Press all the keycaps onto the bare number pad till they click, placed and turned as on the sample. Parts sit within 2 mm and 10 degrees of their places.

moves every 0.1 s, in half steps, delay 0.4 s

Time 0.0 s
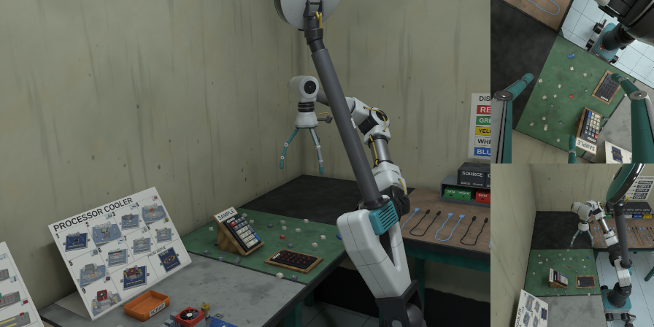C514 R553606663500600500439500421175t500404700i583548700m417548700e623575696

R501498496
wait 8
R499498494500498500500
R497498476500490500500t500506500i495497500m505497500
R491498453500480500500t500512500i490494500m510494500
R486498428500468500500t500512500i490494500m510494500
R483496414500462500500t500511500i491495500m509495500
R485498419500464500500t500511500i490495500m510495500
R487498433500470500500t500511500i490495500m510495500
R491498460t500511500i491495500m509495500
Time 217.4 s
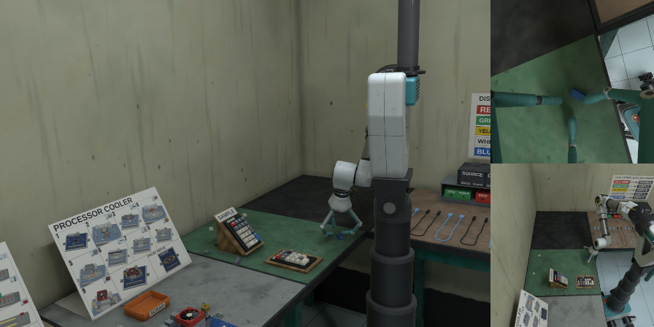C514 R578678662494595532513532406039t500474668i523513668m478513668e632556693

hold
hold
R500504497500496500500t500503500i497498500m502498500
R501508499500492500500t500505500i496497500m504497500
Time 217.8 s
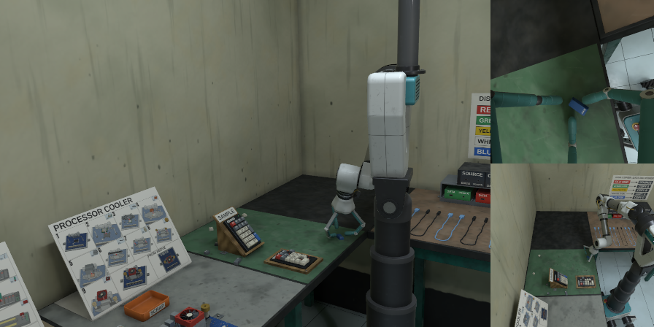C514 R581680664494594533516534407039t500474668i523513668m478513668e634557692

R501508499t500505500i496497500m504497500
R501506499t500505500i496497500m505498500
R500502497t500505500i495498500m505498500
Rt500505500i495498500m505498500
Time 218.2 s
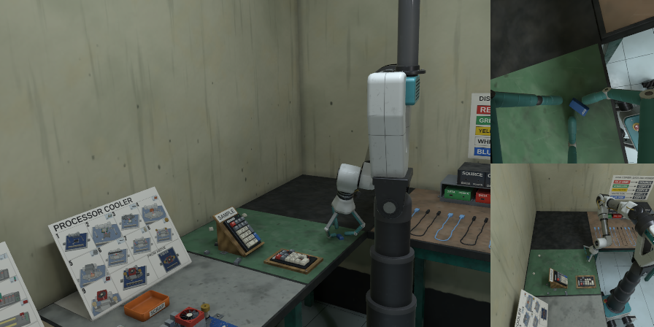C514 R581681664493594533518534408034t500477668i520512668m479511668e634557692

Rt500505500i495498500m504497500
Rt500505500i496497500m504497500
Rt500505500i500499500m501500500
Rt500505500m500501500
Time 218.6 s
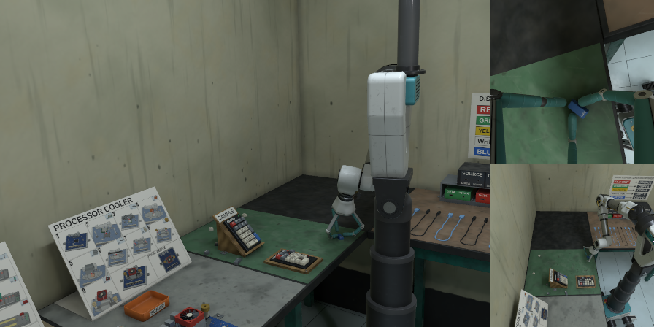C514 R581682664493594533520534408021t500483668i515509668m485509667e634557692

Rt500505500i500501499
Rt500505500
Rt500505500
Rt500501500i499500500m502499499
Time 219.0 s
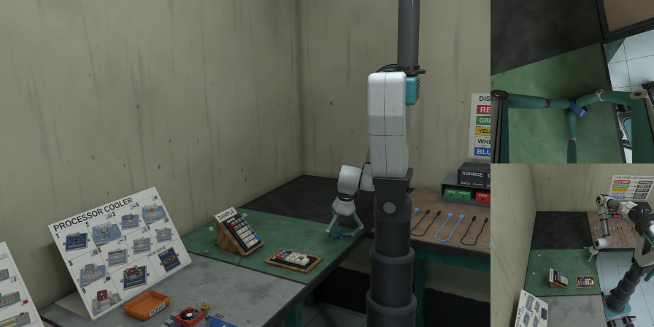C514 R581682664493594533520534408015t500489667i513507668m487507668e634557692

Rt500501499i497498499m503498498
Rm504498498
hold
Rm503499499
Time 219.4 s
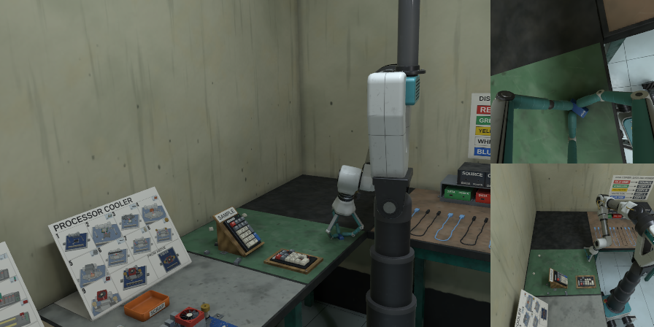C514 R581682664493594533520534408011t500496667i513508667m486508668e634557692

hold
hold
hold
hold
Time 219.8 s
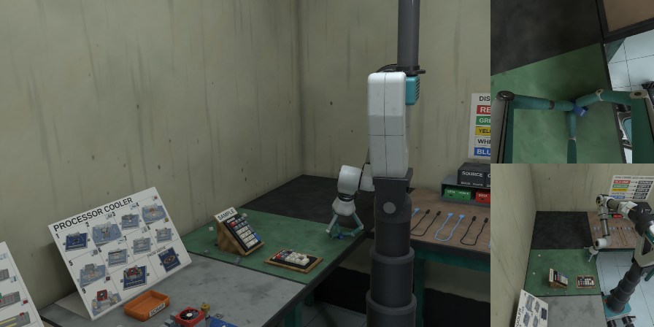C514 R581682664493594533520534408009t500496667i513506667m487506667e634557692

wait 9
R500486497
R499474496500502500500
R496466493497510503500
R493468487494520503500
R491474484493528504500
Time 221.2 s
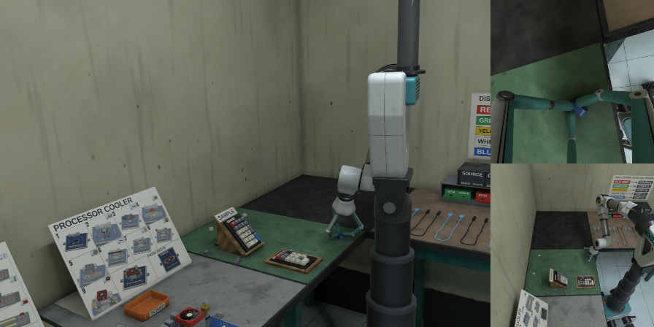C514 R581682664493594533520534408009t500496667i513506667m487506667e634557692

R489480483491532505500
R488484481491536505500
R487488480490538507500
R485492478490540504500
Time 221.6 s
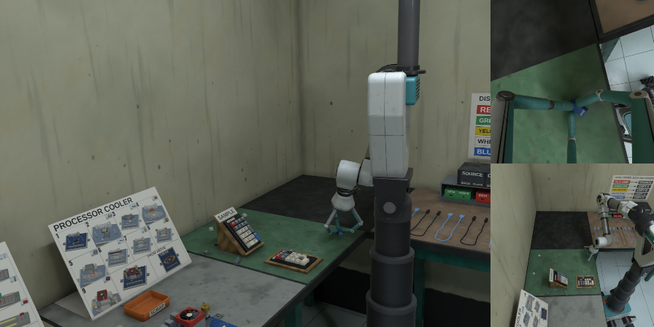C514 R580677663494595531512532406009t500496667i513506667m487506667e635555692

R487494480490540504500
R487496477490540504500
R488496478490540504500
R488496478491540503500
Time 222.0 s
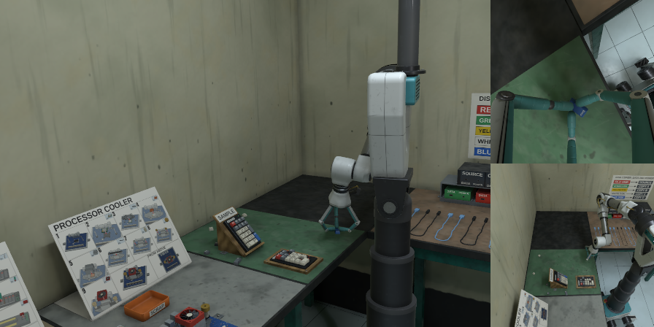C514 R578675660497596527490527404009t500496667i513506667m487506667e635555692

R487496480491540503500
R485496478493542501500e484500504
R487498477493542501500
R485498478493542501500
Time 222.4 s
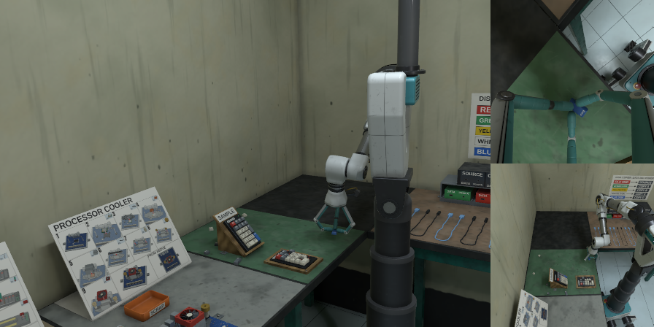C514 R576674656501598521466520408009t500496667i513506667m487506667e633556693

R485498478493542498500
R487496477493542498500
R485496475493542498500
R485496475494542500500
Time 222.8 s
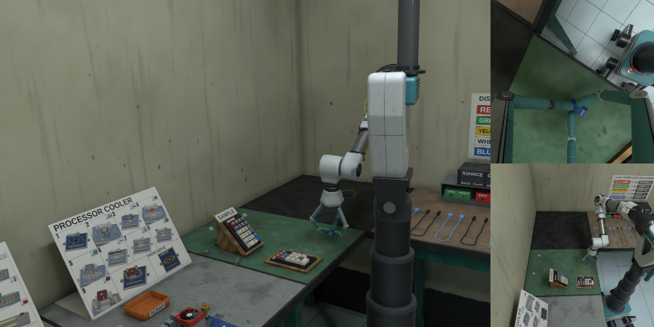C514 R573674652505599515441515421009t500496667i513506667m487506667e628558693

R485498475496542498500
R484498474494540497500
R484498474496540496500
R481496474496540496500
